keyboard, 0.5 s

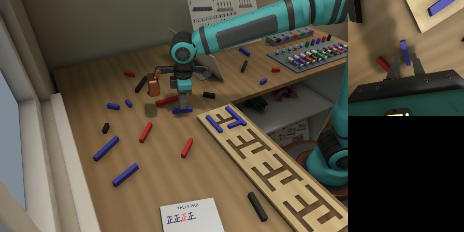R 28 598 762, 0 100 0, 13 0 -99, 30. Base. Camera 644, 0 66 75, 100 1 0

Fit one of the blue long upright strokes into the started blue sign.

> d1 f23
